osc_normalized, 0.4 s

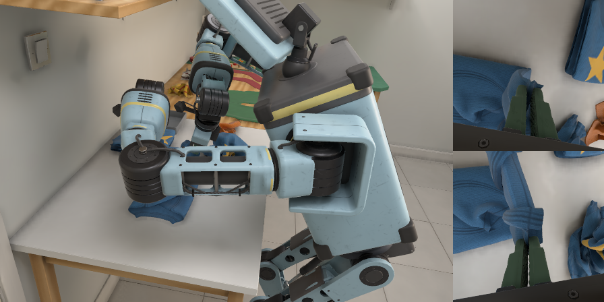R 377 -49 167, 26 -36 -90, -1 -93 37, 4. L 529 -46 163, 17 -35 -92, 0 -93 36, 7. Base. Camera 186 875 691, 9 -87 -49, -98 -15 9

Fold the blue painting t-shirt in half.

[-0.001, 0.220, -0.182, -0.039, -0.009, 0.005, 1.00, -0.003, 0.214, -0.184, -0.036, 0.003, -0.001, 0.87, 0.000, 0.000, 0.000]
